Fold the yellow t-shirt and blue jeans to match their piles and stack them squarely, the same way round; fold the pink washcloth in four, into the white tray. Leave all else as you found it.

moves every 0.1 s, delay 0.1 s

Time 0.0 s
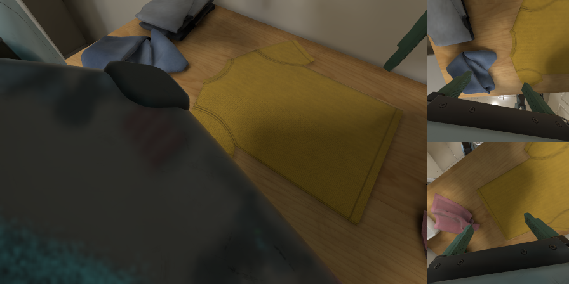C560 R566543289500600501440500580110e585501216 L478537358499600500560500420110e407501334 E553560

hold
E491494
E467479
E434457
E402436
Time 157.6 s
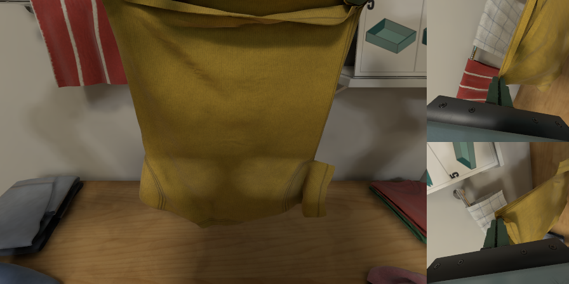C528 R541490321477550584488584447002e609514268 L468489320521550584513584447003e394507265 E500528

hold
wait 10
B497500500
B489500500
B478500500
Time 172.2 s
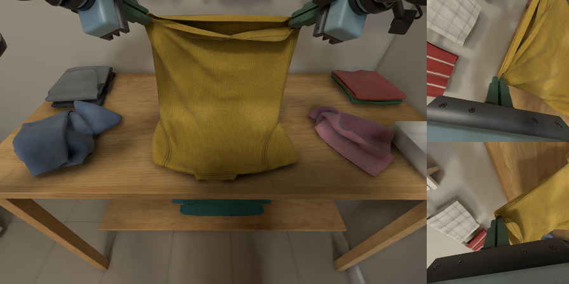C545 R539527359466548581481581444002e613538276 L466527359535548580518580443003e387532275 E500545

R499499484e507496494 L499500484 B516499500
R499499484 L499499484 B516499500
R500501485 L499500484 B517499499
R499501484 L498501484 B517499499
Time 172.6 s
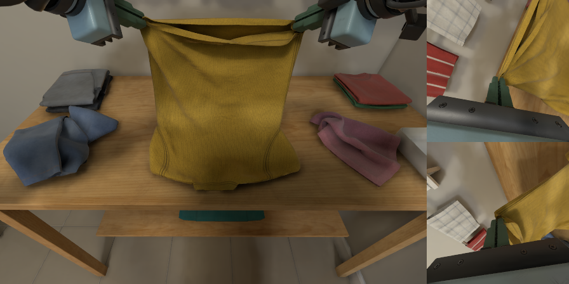C545 R538527352466548581481581444002e616537274 L465527352535548580518580443003e384531273 E500545

R498500484500499500500 L499500484500499500500 B517499500
R499500484 L499500483 B517499500
R499500483 L499500483 B517499499
R499500483 L499500483 B517499499
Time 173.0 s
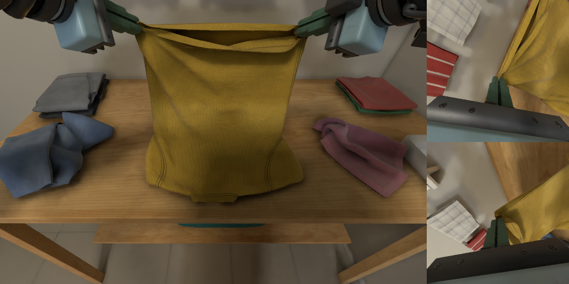C545 R538527344465548581481581444002e618537272 L465527344535548580519580444003e381531270 E500545

R499500484 L498500483 B517500500
R499501484 L498500483 B517500500
R498500483e505496495 L498500484 B516499499
R499500484 L499500484 B516499499
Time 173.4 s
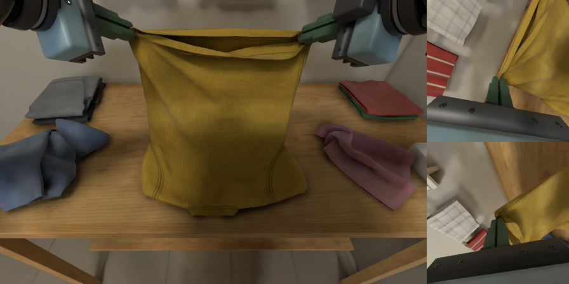C545 R537527337465548581481581444002e620537270 L464527337535548580519580444003e379531268 E500545

R500500484 L500499483 B516499500
R499499484 L499499484e494495493 B517499500
R499500485 L498501485 B516499500
R499500486 L499501485 B515499499
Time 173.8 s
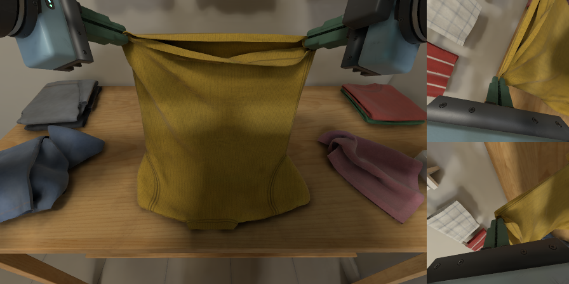C545 R537527330465548581481581444002e622536268 L464527330535548581519580444003e376530265 E500545

R499500485 L499499485 B515500499
R499500486 L499499486 B514500500
R499500488 L498500487 B514499500
R499500487 L499500487 B513499500
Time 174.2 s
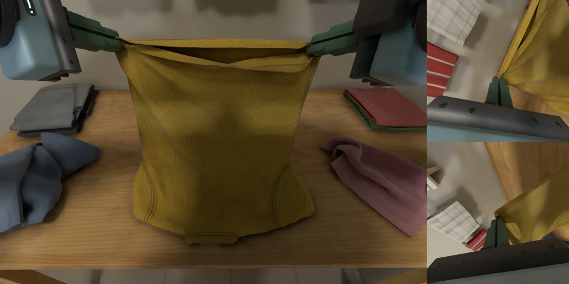C545 R536527324465548580481581444002e623535267 L463527323535548580519580444003e374529263 E500545

R501500487e503496496 L500500487 B512499499
R500500489e502494496 L499500488 B512500499
R499499489 L499500489 B511500500
R498500490 L499501491 B510500500
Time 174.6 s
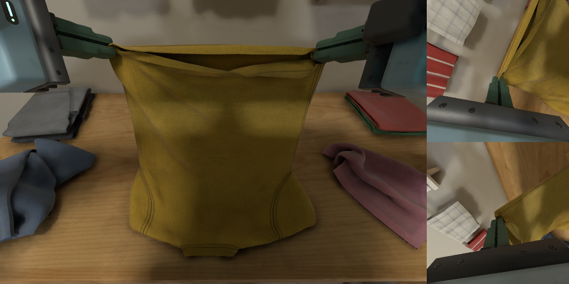C545 R536527319465548581481581444002e624534266 L463527318535548581519580444003e373529261 E500545

R499500490 L500500490 B510499500
R500500491e499502501 L500499491 B509499500
R501500493e499507503 L499500493 B508499500
R499500493e497508505 L499500493 B507500499
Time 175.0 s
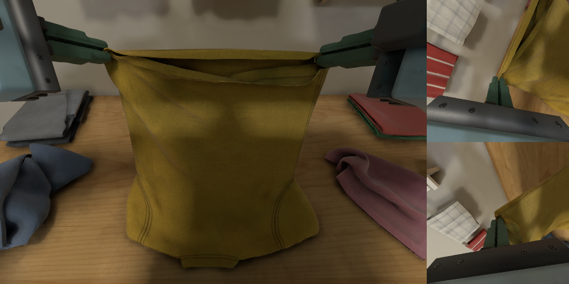C545 R536527314465548580481581444002e624533266 L463527314535548580519580443003e372528260 E500545

R499500494e497508505 L499500493 B506500499
R499500495e496506505 L499500495 B505500500
R500501496e497506504 L500500496 B504500500
R500500497e498504503 L500500497 B504500500
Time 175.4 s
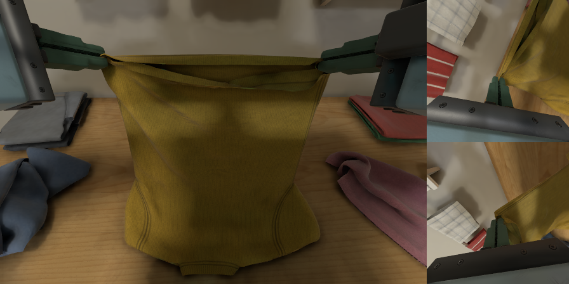C545 R535527312465548580481581444002e623537268 L462527312535548580519580443003e371528260 E500545

R500499498e499501501 L500499497
R500500499e499501501 B502500500
Re500500500
R500500499
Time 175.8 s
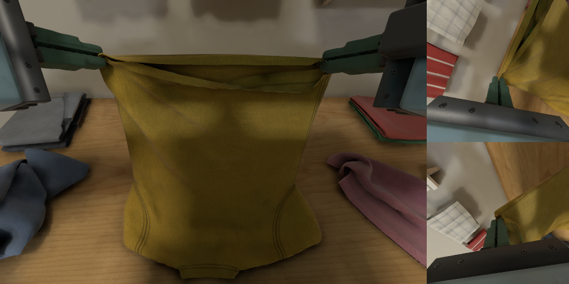C545 R535527311465548580481581444002e622538269 L462527311535548580519580444003e371528260 E500545

hold
hold
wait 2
R500501501 L500501501
R500506507500500499500 L500506507500500501500
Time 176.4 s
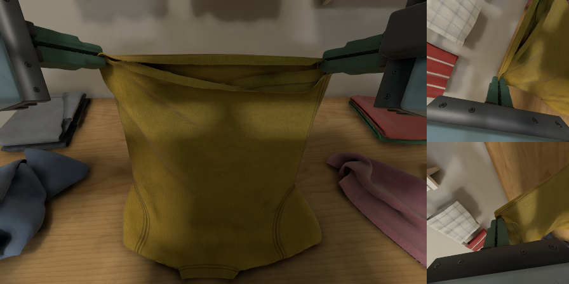C545 R535527311465548580481581444002e622537269 L462527311535548580519580443003e371528260 E500545

R501512514499501498500 L500512514499499502500
R501517519498501498500 L501517520499499502500
R501519522498501498500 L501520522499499503500
R501521524499501498500 L501521524499499503500
